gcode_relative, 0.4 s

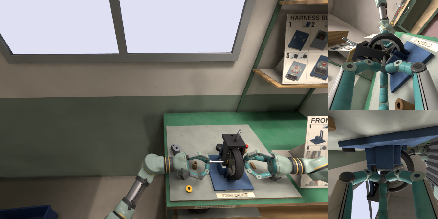R 471 -309 94, 20 96 -20, -80 28 54, 14, tips 0 -15 132, 13 6 132, -13 7 132. L 458 -159 96, 11 -99 5, -86 -12 -50, 12, tips 0 14 132, 13 -6 133, -13 -5 133. Base. Camera 113 3 613, 80 5 -60, 6 -100 0

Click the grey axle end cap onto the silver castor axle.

T1 G91 G1 X0.2 Y-0.3 Z0.2 A0.0 B0.0 C0.0 S0.1
T2 G91 G1 X1.7 Y-22.4 Z0.3 A0.0 B0.0 C0.0 S0.0
